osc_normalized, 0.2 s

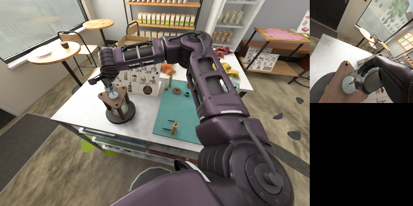R 556 -14 1045, 3 2 -100, 97 25 3, 18, tips 12 26 103, 20 56 105, 6 57 104, -8 34 54, -18 33 48. Base. Head -28 52. Camera 117 -37 1396, 55 -29 -78, -46 -89 0

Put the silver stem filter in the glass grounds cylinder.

[-0.005, -0.001, 0.008, 0.000, 0.000, 0.000, 0.04, -0.001, -0.009, 0.002, 0.000, 0.000, 0.000, 0.000, 0.000, 0.000, 0.000, 0.000, 0.009, 0.005, 0.000, 0.010, 0.000, 0.000, 0.000, 0.000, 0.000]
